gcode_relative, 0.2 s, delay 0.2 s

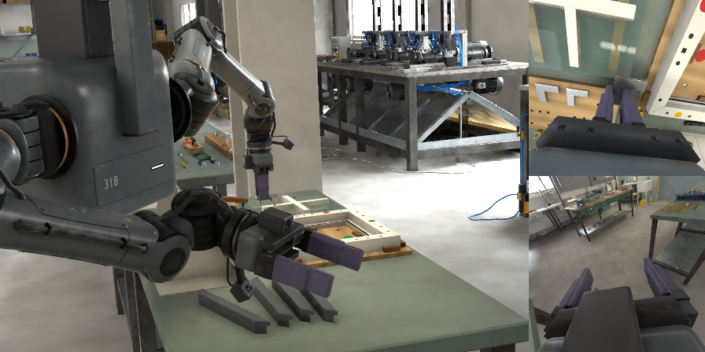R 536 -202 257, 97 0 -26, 0 -100 0, 94. L -92 802 91, 0 0 -100, 66 -75 0, 17. Base. Camera 896 -1079 575, -45 87 -20, 89 45 -6

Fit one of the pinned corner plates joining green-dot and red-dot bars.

T2 G91 G1 X45.9 Y11.9 Z2.7 A0.0 B0.0 C0.0 S0.4
